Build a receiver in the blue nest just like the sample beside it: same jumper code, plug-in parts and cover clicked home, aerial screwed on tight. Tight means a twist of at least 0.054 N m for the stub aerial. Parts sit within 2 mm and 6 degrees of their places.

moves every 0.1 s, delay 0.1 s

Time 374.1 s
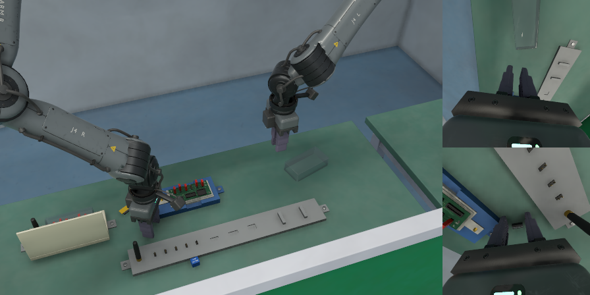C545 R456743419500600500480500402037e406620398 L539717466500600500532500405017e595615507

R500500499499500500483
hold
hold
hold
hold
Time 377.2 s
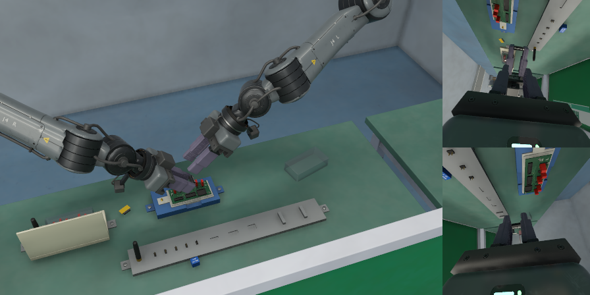C545 R482711429564572526463499593022e369633424 L483695429433571477532500405032e584628494

hold
hold
hold
L502506500
L504513501
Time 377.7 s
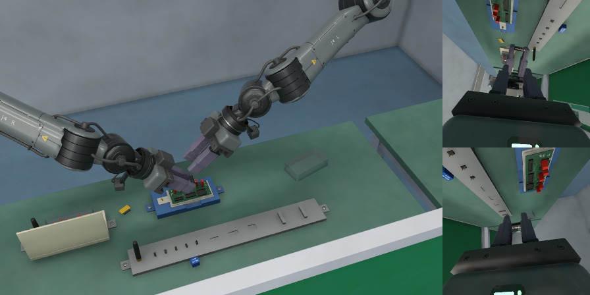C545 R482711429567571523468500595022e367633426 L483695429433571477532500405032e584628494

L506520502
L507524502
L504520500
L500513499
L498506500
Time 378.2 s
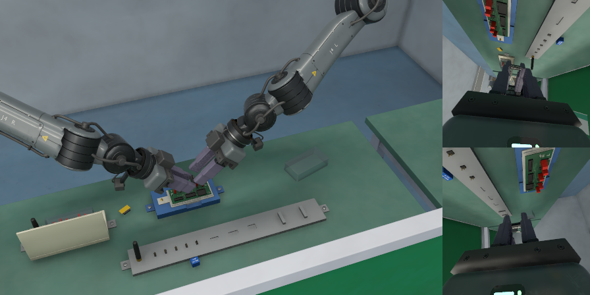C545 R482711429567571523468500595022e367633426 L486705429433571477532500405032e582630495

hold
hold
hold
L497504499
L495506498
L496504499
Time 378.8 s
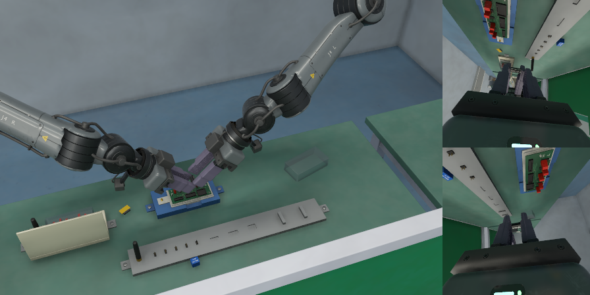C545 R482711429567571523468500595022e367633426 L485708429433571477532500405032e581631495

hold
hold
hold
L499501500500500500482
hold
hold
